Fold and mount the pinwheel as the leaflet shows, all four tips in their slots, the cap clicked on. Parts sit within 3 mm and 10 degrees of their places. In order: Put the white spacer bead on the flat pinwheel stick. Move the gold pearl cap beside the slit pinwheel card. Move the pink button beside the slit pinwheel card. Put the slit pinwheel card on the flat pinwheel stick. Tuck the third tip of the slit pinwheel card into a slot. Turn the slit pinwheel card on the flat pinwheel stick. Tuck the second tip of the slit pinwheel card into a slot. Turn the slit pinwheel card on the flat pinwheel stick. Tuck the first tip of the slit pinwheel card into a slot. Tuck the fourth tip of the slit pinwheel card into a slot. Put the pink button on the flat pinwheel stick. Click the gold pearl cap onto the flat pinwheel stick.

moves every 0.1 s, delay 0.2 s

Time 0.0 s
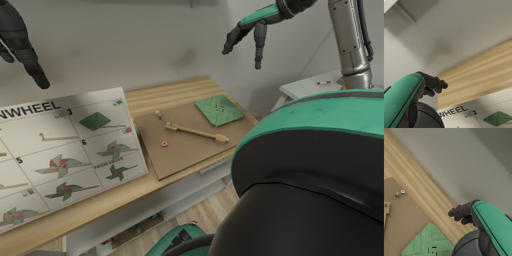C547 R541541362501600500431500572096t515488623i521606624m504606625r487607622l472604602e601550302 L432536313500600501570500428096t515512623i521394624m504394625r487393622l472396602e403510225 E456542

hold
B500498499
B498495498
B497489496
B495483493
B494476490
B491471489
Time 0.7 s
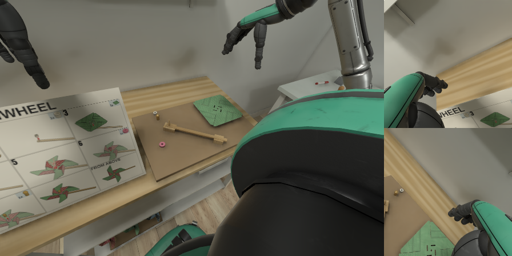C547 R541540362501600500431500572096t515488623i521606624m504606625r487607622l472604602e602550303 L432536313500600501570500428096t515512623i521394624m504394625r487393622l472396602e403510226 E456542

B490466487
B489462485
B488458483
B486455482
B485452480
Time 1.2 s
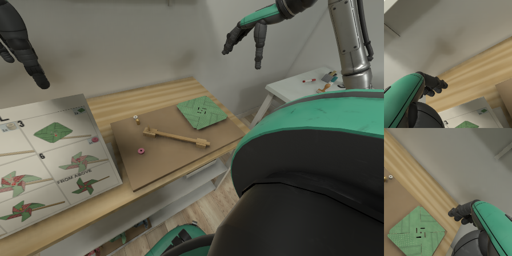C547 R541541362501600500431500572096t515488623i521606624m504606625r487607622l472604602e599550302 L432536313500600501570500428096t515512623i521394624m504394625r487393622l472396602e401510224 E456542

B485449480
B485448479
B484447479
R500500500 L500500500 B484448479
B484448480
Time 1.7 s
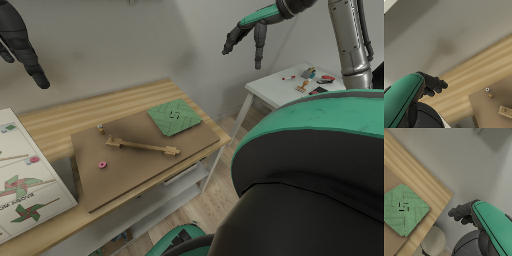C547 R541541362501600500431500572096t515488623i521606624m504606625r487607622l472604602e598550302 L432536313500600501570500428096t515512623i521394624m504394625r487393622l472396602e400510223 E456542

B485450480
B486451480
B487454482
B488458483
B489462485
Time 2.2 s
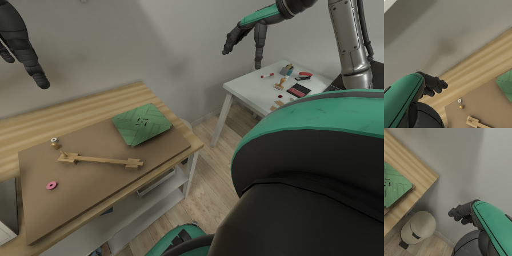C547 R541541362501600500431500572096t515488623i521606624m504606625r487607622l472604602e601550302 L432536313500600500570500428096t515512623i521394624m504394625r487393622l472396602e402510225 E456542

B490467486
B491472489
B493477491
B495482493
B497488495
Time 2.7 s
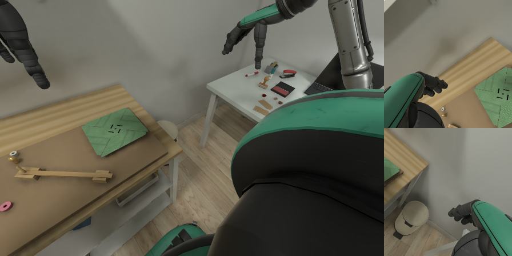C547 R540541362501600500431500572096t515488623i521606624m504606625r487607622l472604602e600550302 L432536313500600500570500428096t515512623i521394624m504394625r487393622l472396602e401510224 E456542

hold
hold
hold
hold
hold
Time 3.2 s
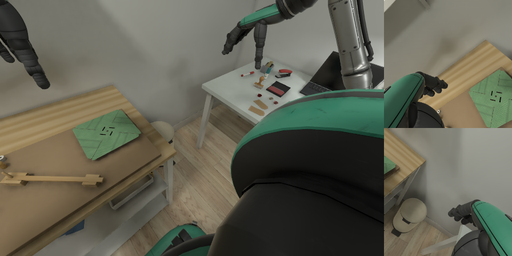C547 R541541362501600500431500572096t515488623i521606624m504606625r487607622l472604602e601550302 L432536313500600501570500428096t515512623i521394624m504394625r487393622l472396602e403510225 E456542

hold
R500502500e497504503 L500502500e498508504
R499509500e491519508 L499509500e497527509
R498518501e485534513 L498520501e495547516
R498526502499500499500e481544515 L498528502499500499500e495558520
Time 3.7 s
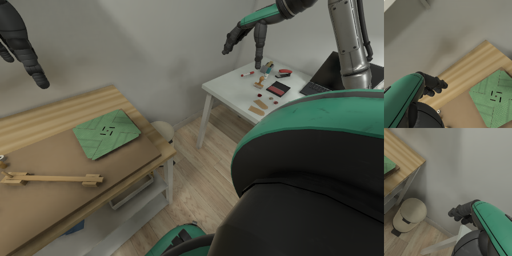C548 R541541362501600500431500572096t515488623i521606624m504606625r487607622l472604602e600551303 L432536313500600501570501428096t515512623i521394624m504394625r487393622l472396602e402513227 E456542

R498530502e481546514 L498531502e496560519
R499528501e482544512 L499528501e498556518
R500524499e484539512 L501523499e500549518
R501518498e483535514 L501517498500500501500e500541517
R502512498e484530516 L501511498e499527513
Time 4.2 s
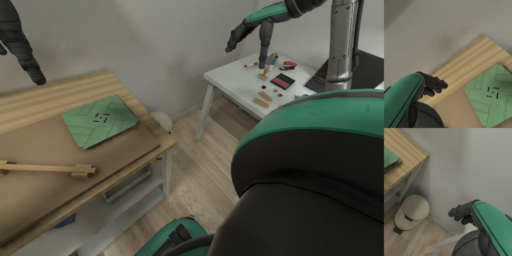C550 R545541358501600499431501573096t515488623i521606624m504606625r487607622l472604602e597556303 L435537309501600500569499428096t515512623i521394624m504394625r487393622l472396602e404524230 E456542

R501504499501499501500e487518513 L502503499501500501500
R501499499
hold
R501500498
hold
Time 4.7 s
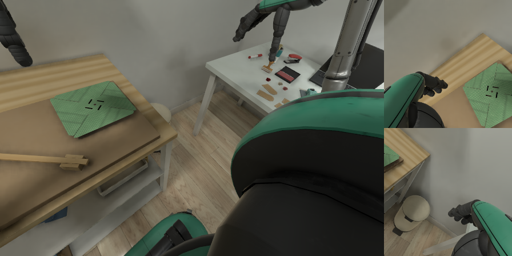C551 R549536354500600501431500573096t515488623i521606624m504606625r487607622l472604602e594559306 L439531306500600501569501428096t515512623i521394624m504394625r487393622l472396602e407526232 E456542

hold
E509498
L500500499 E531492
E564483
E600474
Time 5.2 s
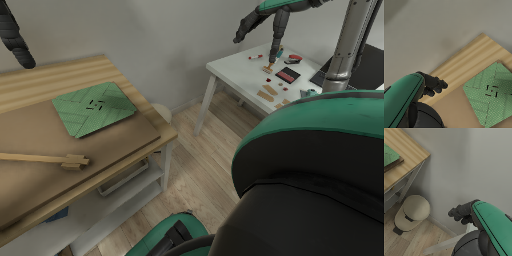C551 R552536352501600500433500575096t515488623i521606624m504606625r487607622l472604602e596560303 L442532308500600501567501426096t515512623i521394624m504394625r487393622l472396602e407526235 E458541

E629467
E646463
E650462
E639464
E615470
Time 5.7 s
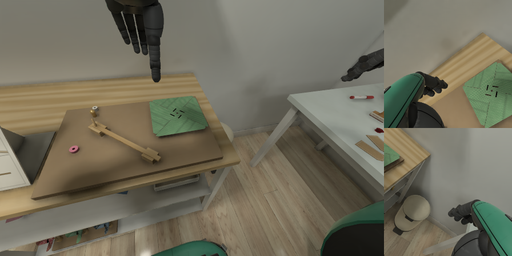C546 R613538299501600500487500599096t515488623i521606624m504606625r487607622l472604602e622561234 L497533324500600501514501401096t515512623i521394624m504394625r487393622l472396602e427528284 E493532

E580479
hold
hold
hold
hold
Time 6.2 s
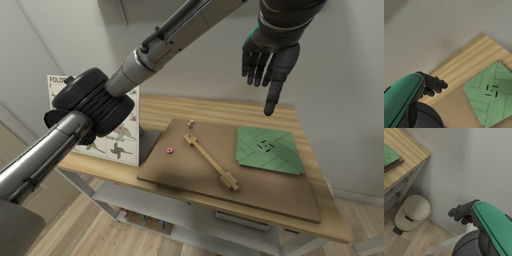C540 R633540246501600500527500596096t515488623i521606624m504606625r487607622l472604602e615564183 L536536316501600500473501404096t515512623i521394624m504394625r487393622l472396602e456531306 E517526

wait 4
Li501500500r500508501l500502501
Li502500500m501500500r500538496l502520507
Li502500500m502500500r502563471l505551498
Lr502553450l507561471
Lr502525452l505540452
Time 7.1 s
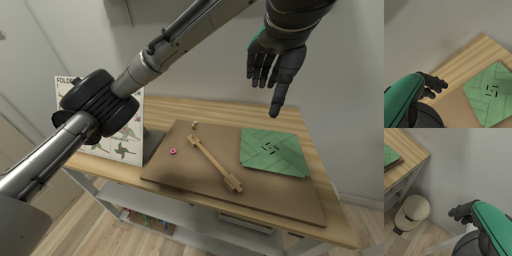C539 R633541246501600500528500596096t515488623i521606624m504606625r487607622l472604602e615564182 L537536316501600500473501404096t515512623i522395624m505394625r487420621l473409608e457531307 E517526

Lr501504474l502514463
Ll500499485
Lr500500498l501500498
Lr500500498l501500498
Ri501500500r500492501l500499501
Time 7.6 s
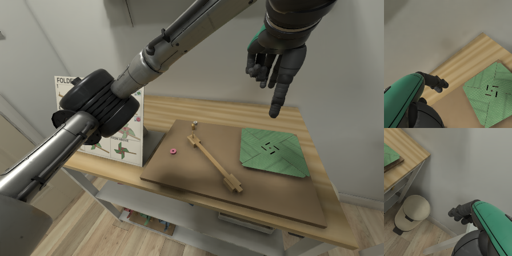C539 R633541246501600500528500596096t515488623i521606624m504606625r487607622l472604602e615564182 L537536316501600500473501404096t515512623i523394624m506394625r490460567l479462562e457531307 E517526

Ri502500500m501500500r500462496l502480507 Ll500499497
Rm502500500r502437471l505448498 Ll500500499
Ri502500500m502500500r502447450l507438471 Ll500500499
Rr502475452l505460452
Rr501496474l502487464
Rl500500483
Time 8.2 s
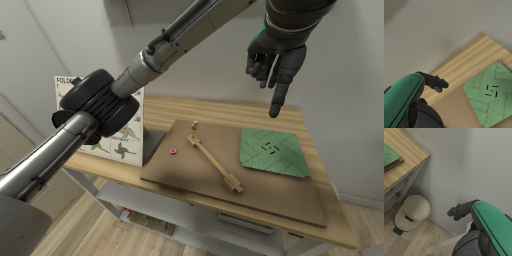C539 R633541246501600500528500596096t515488623i524605624m506606625r489540576l479538577e615564182 L537536316501600500473501404096t515512623i523394624m506394625r490460566l479461560e457531307 E517526

Rr500500498
R497501505t500505501i500492501m500495500r500500498l500501497 L497503504500498500500t500495501i501509501m500506500e494498501
R492503514e501494495 L492508512500495500500t500489501i501514501m500511500e487495501
R485506526500498500500t500504501i500493500m500495500e502486489 L485516523500491500500t500489501i500514500m500512500e477492502
R479509538500497500500t500507500i500495500m500495500e504480489 L479523533500487500500t500487500i500511500m500512500e470488501
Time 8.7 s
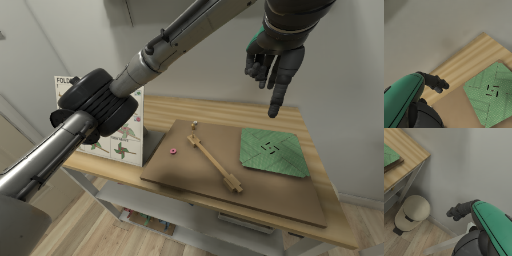C539 R633541247501600500528500596096t515491624i524600625m506604625r490540566l478539560e615564182 L536537317501600500474501403095t515509624i524401625m506397625r490460566l479461560e456530307 E517526

R475512546500497500500i500495500m500495500 L475528540500485500500t500488500i500512500m500512500e467486500
R473513550500497501500t500505500i500494500m500495500 L473529543499483500500t500488500i500513500m500512500e472490499
R473514550501497501500t500506500i500495500m500495500 L473530544499483500500t500487500i500512500m500512500e479501500
R473514550501496500500t500506500i500495500m500495500 L474530544500483500500t500489500i500512500m500512500e486511501
R473513551501496500500t500506500i500494500m500495500 L474531543500483500500t500490500i500505500m500512500e489514501
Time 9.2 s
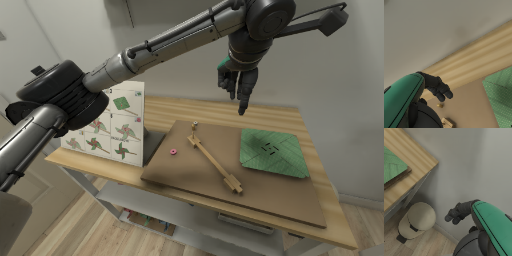C539 R620547270500600498523502597078t515500624i524590625m506595625r490540566l478539560e619552181 L524551337500600500501500400052t515488624i524423625m506419625r490460566l479461560e441526307 E517526

R473512551501496500500t500505500i500495500m500495500 L473530543501483500500t500492500i500504500m500505500e491512500
R473512551502497501500t500505500i500495500m500495500 L472530543501483500500t500497500m500504500
R473513550502497500500t500505500i500495500m500495500 L473530543500483500500t500497500
R473513551502497500500t500505500i500495500m500495500 L473531543500483500500t500498499i500502499m500503499
R473513551502497500500t500505500i500495500m500495500e495452540 L474531544500483500500t500499500i500501500m501501500
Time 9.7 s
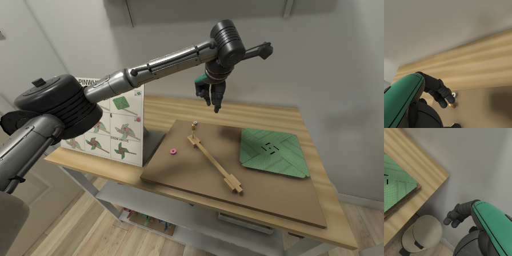C539 R608553292500600498517501599063t515508624i524583625m506588625r490540566l478539560e623533189 L512565357500600500527500404032t515477624i524431625m506430625r490460566l479461560e437531307 E517526

R473512551501497501500t500504500i500495500m500495500 L474531542501483500500t500498500i500502500m500501500
R473512551501496501500t500504500i500495500m500495500 L476531540501484500500t500494499i499503500m500503499r500499498l500499498
R473512551502496500500t500504500i500495500m500495500 L481533532501487501500t500499500i500499500m500499500r500499500l500499500
R473512551502496500500t500504500i500495500m500495500 L488536521501492500500t500501500m500499500r500500501
R473512550502497500500t500504500i500495500m500495500 L495535509501497500500l500500501
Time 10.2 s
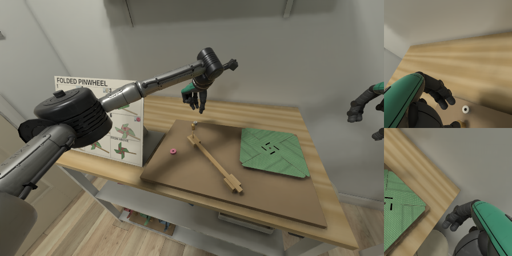C539 R595560317500600498510502599048t515514624i524575625m506580625r490540566l478539560e619509210 L498580377500600499553499415024t515473624i523434625m506433625r490460565l478461559e440537307 E517526

R475511548502497500500t500504500i500495500m500495500 L499529502
R478509540502497500500t500504500i500495500m500495500 L500519500
R484506530t500504500i500495500m500495500 L501509499
R491503518501499500500t500504500i500495500m500495500
R496501508t500504500i500495500m500495500
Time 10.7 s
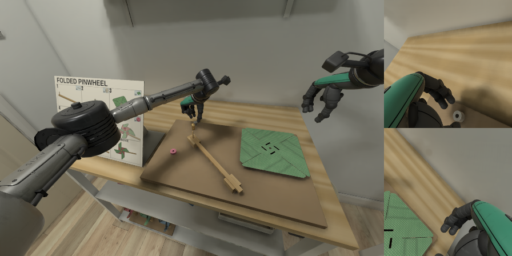C539 R583566339500600499504501600034t515520624i524567625m506572625r490540566l478539560e609503234 L496595381500600500557500418029t515475624i524431625m506431625r490460566l478461560e443544307 E517526

Rt500504500i500495500m500495500
R500499500t500504500i500495500m500495500 L500499500
Rt500504500i500495500m501495500
Rt500505500i500495500m501495500
Rt500505500i500495500m500495500
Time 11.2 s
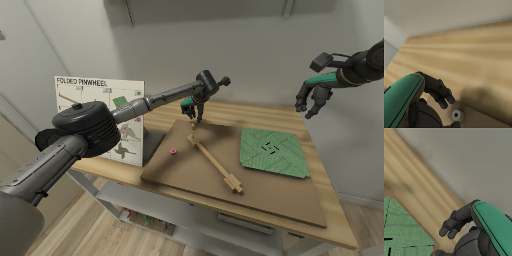C539 R581567343500600499504501600021t515526624i524559625m506564625r490540566l478539560e606503239 L496595381500600500557500418029t515475624i524431625m506431625r490460566l478461560e443544307 E517526

Rt500505500i500494500m500495500
Rt499505500i500495500m500495500
Rt499505500m500495500
Rt500505500m500494500
Rt500505500m500495500 L499501500
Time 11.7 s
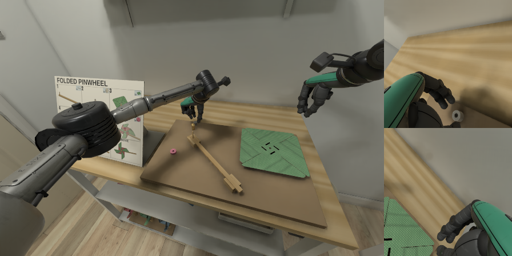C539 R581567343500600500504500600006t515534624i524552626m507556626r490540566l478539560e606503239 L496595381500600500557500418029t515475624i524431625m506431625r490460566l478461560e443544307 E517526

Rt500505500 L498506500
Rt500505500 L498511500
Rt500502499i500499499m500498499 L498513500
Rt501506498i499497499m499497498r500501499l501500499 L500511501
Rt501510496i498495498m499495497r500500497l501500497 L500507500
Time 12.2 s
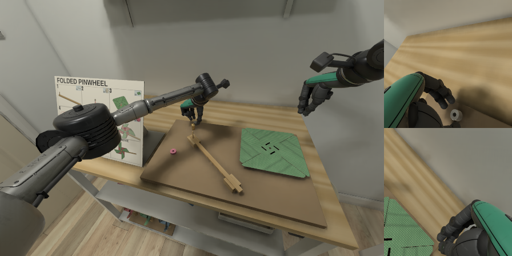C539 R581567343500600500504500600000t515540625i524551626m507551626r490540566l478539560e606503239 L496598381500600500557500418029t515475624i524431625m506431625r490460566l478461560e443545307 E517526

Rt501507498i499497499m500497499r500500497
Rt500503499i500498499m500498499r500500497l501500497
Rr500500497l500500498
Rm500498499r500501498l500501498
Lt500496500i500505500m500504500
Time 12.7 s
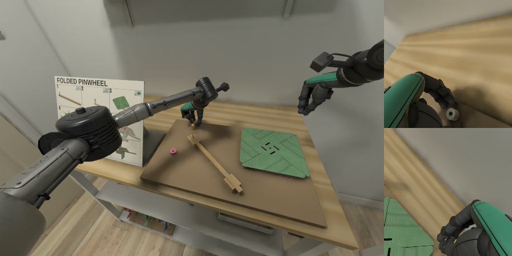C539 R581567343500600500504500600000t515541624i524550625m506550625r490540561l479539556e606503239 L496600382500600500557500418029t515475624i524431625m506431625r490460566l478461560e443547307 E517526

Rr500501499 L500500500
Lt500496500i500505500m500504500
Lt500497500i500505500m500504500
Lt500497500i500505500m500504500
Lt500497500i500505500m500504500
Lt500497500i500505500m500504500
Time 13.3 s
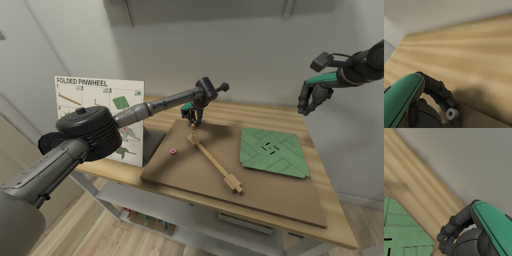C539 R581567343500600500504500600000t515541624i524550625m507550625r490541560l479540555e606503239 L496600382500600500557500418019t515470624i524437625m506436625r490460566l478461560e443547307 E517526

Lt500497500i500505500m500504500
Lt500501500i500506500m500499500
Lt500497499i499501499m500501499
L500493500t500492498i499502499m500503499r500500498l501500498
L500483500t501488497i499503498m500506498r500500497
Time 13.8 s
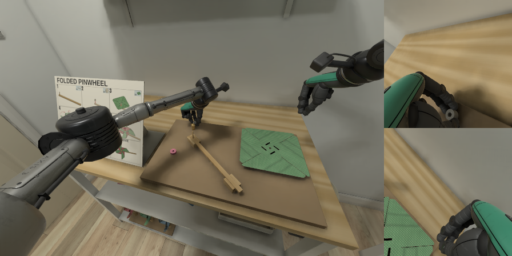C539 R581567343500600500504500600000t515541624i524550625m507550625r490541560l479540555e606503239 L496600382500600500557500418012t515469624i524445626m506440625r490460566l478461560e443547307 E517526

L500468500t500490497r500500497l501500497
L499458499i499504499m500508497r500500497e497481502
L498453493500503500500r500500497l501500498e490478502
L497457483500508500500r500500497l500500498
L495470473500514500500t500491498r500500497l500500498
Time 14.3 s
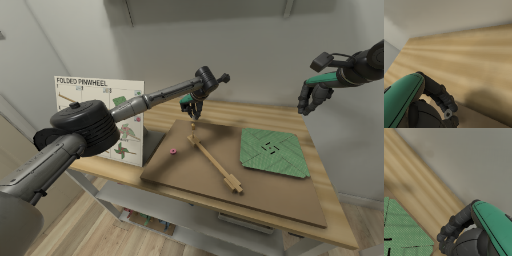C539 R581567343500600500504500600000t515541624i524550625m507550625r490541560l479540555e606503239 L496587381500600500557500418007t516465624i523447625m506440626r490460562l479460556e441540307 E517526

L493484466499518500500
L492495463499519500500i500501499r500499497l500499498
L493499461499519500500
L493501461499520500500e463500488
L493501462499520500500m499508496r500499499l500499498
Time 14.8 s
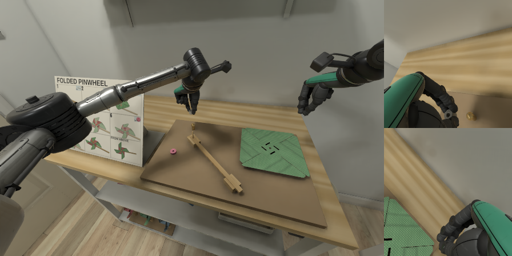C539 R581567343500600499504501600000t515541624i524550625m507550625r490541560l479540555e607503239 L493577367500600500534500406007t516466624i523447624m507440626r490460558l479460553e423539304 E517526

L494505470499516500500
L497512482499509500500
L499513493499504500500r499499499
hold
L500502499
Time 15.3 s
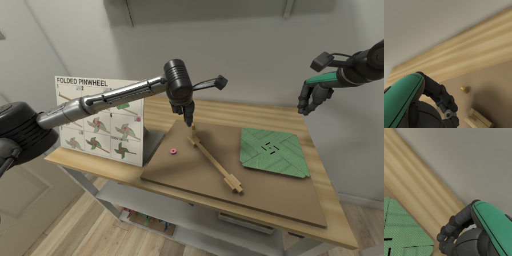C539 R581566343500600500504500600000t515541624i524550625m507550625r490541560l479540555e607503239 L491579353500600500510500400007t516465624i523447624m506440625r490459557l478459551e412540300 E517526

hold
hold
L506506501
L512512501
L512515501t499491497r500499499
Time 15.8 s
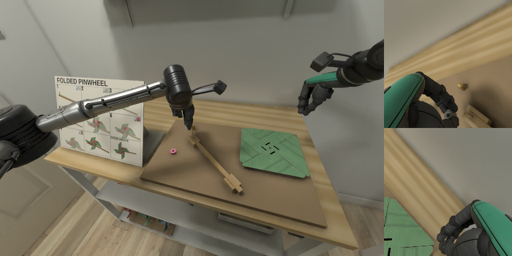C539 R581567343500600500504500600000t515541624i524550625m507550625r490541560l479540555e606503239 L491581353500600499509499400007t516465624i523447624m506440625r490458556l478459551e411540300 E517526

L507514500
L502515500
L500517500
L500518500
L500517499e499503499
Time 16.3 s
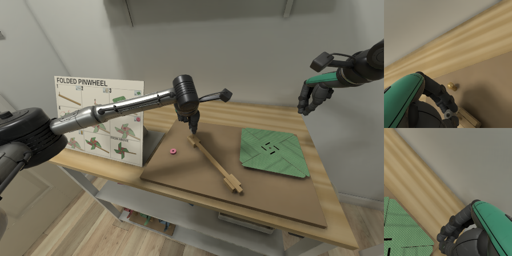C539 R581567343500600500504500600000t515541624i524550625m507550625r490541560l479540555e606503239 L495588353500600499509499400007t516465624i523447624m506440625r490457556l478458551e415544301 E517526

L500510499
L500503500501500500500
hold
Lt498491497i500501500
hold
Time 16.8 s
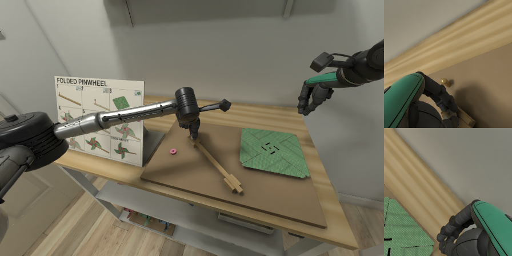C539 R581567343500600500504500600000t515541624i524550625m507550625r490541560l479540555e606503239 L495594353500600500509500400007t516465624i523447624m506440625r490457556l478458551e415545301 E517526

Lt499495499i500501500m500504498
Lt501500500i500500499m500501500
L499501500t501501500i500499500m500499500
Lt500501500i500498500m500499500
Lt500502499i500497500m500498499
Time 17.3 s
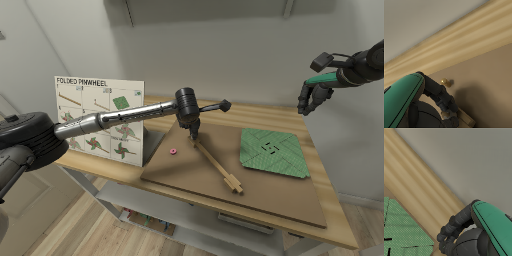C539 R581567343500600500504500600000t515541624i524550625m507550625r490541560l479540555e606503239 L495594353500600500509500400008t516467624i524447624m506440626r490457556l478458551e415545300 E517526

Lt500503500i500497500m500497500
L500493499t500508500i500488501m500493500r500501504l500501503
L500483499t499506500r500501503
L500473505500503500500t499504500i500491501r500502506l501502506
L499468516500507500500r500501504
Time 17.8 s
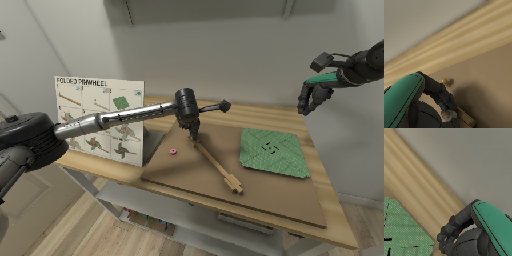C539 R581567343500600500504500600000t515541624i524550625m507550625r490541560l479540555e606503239 L494594353500600500509500400017t516471624i524441624m506435625r490458556l478459551e415545300 E517526

L498473527500512500500i500498500l500500503
L498484536500516500500r500500502l500500502
L498499539500517500500r500500502
L498510537500516499500r500500502e504501502
L499518527500512499500r500500502l501500501
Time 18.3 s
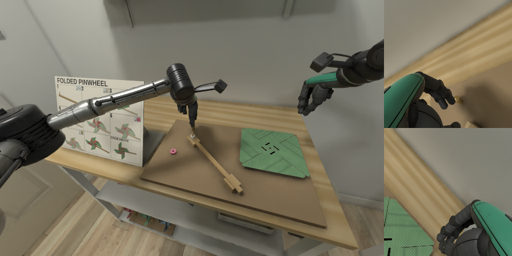C539 R581567343500600500504500600000t515541624i524550625m507550625r490541560l479540555e606503239 L494582364499600500491499400028t515475624i524432625m506431625r490459563l478461558e415541301 E517526

L499520513501507499500
L500517503
hold
L500502500
hold
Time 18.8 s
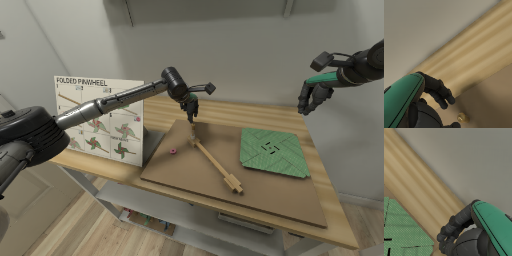C539 R581566343500600500504500600000t515541624i524550625m507550625r490541560l479540555e606503239 L493589373500600499477499403028t515475624i524432625m506431625r490459565l479461559e416543301 E517526

hold
hold
R503497498
R508494496501501500500
R515490493502503500500
R521486489502504500500
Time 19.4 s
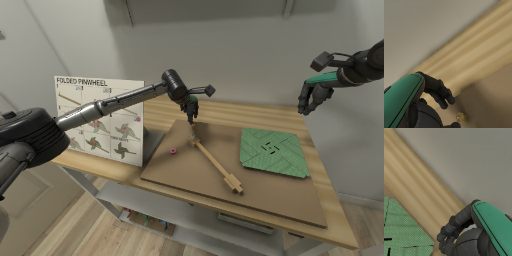C539 R582566342500600500504500600000t515541624i524550625m507550625r490541560l479540555e607503238 L493589373500600500477500403028t515475624i524432625m506431625r490459565l479461559e416543301 E517526

R526483485503505500500
R530480482503505500500
R533479478504506501500
R534477474504506502500e513501464
R533477470504507503500
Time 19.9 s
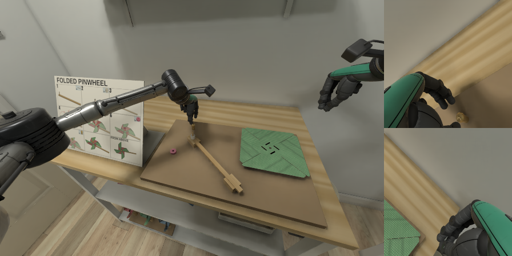C539 R592559337500600504511496599000t515541624i524550625m507550625r490541560l479540555e611502229 L493589373500600500477500403028t515475624i524432625m506431625r490459565l479461559e416543301 E517526

R531477468505507504500
R527481466506506506500e514519456 L500500499
R522484465507505507500e512524455
R515485465507503508500e510529457
R507488467508501509500e509539462
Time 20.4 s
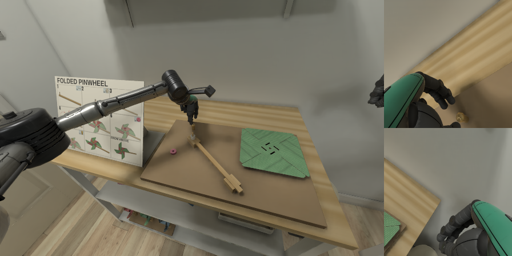C539 R608549323495599514522488597000t515541624i524550625m507550625r490541560l479540555e619507209 L493590373500600500477500403028t515475624i524432625m506431625r490459565l479461559e416543301 E517526

R501495472508498509500e507545468
R500508478509492506500
R502518485509488502500
R504526490509487501500e497560489
R505529496508490501500e494563499
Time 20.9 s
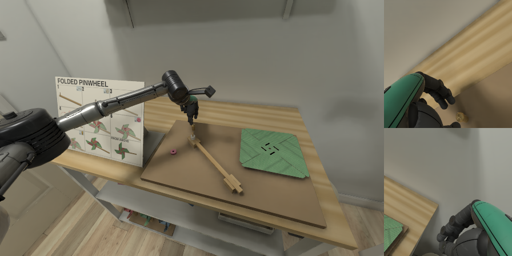C539 R611545309481594528523477594000t515541624i524550625m507550625r490541560l479540555e623528191 L493590374500600500477500403028t515475624i524432625m506431625r490459565l479461559e416544301 E517526

R507531503504495503500e492561510
R510534510498501504500e492549520
R508532517494503505500e492538528
R500531522492503505500e492530534
R490527526491502503500e491525539
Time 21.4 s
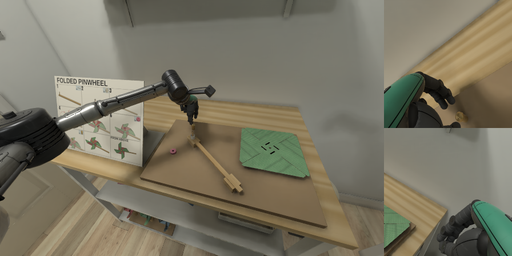C539 R614561309473591533513470594000t515541624i524550625m507550625r490541560l479540555e619560195 L493589373500600500477500403028t515475624i524432625m506431625r490459565l479461559e416543301 E517526

R482522529491500501500e491520543
R475516532491498499500e490514545
R471512532492497498500e489509546
R467505532493496496500
R466501530493496494500
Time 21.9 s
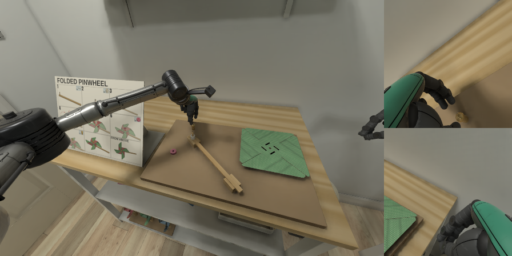C539 R609572321470593520515484598000t515541624i524550625m507550625r490541560l479540555e615568212 L493590373500600500477500403028t515475624i524432625m506431625r490459565l479461559e416543301 E517526

R466495529494496492500
R467492526494497491500
R469490522495497491500
R472489519496497490500
R475488516497498491500e490485527
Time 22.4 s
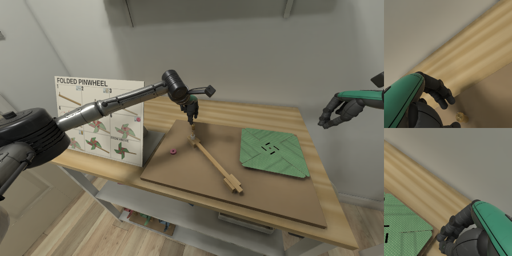C539 R591572336481598505507496600000t515541624i524550625m507550625r490541560l479540555e608566237 L493590373500600500477500403028t515475624i524432625m506431625r490459565l479461559e416543301 E517526

R479487514498499491500e492484522
R483488511499499492500
R486490508499499493500
R490492505499499495500
R494494504500500497500
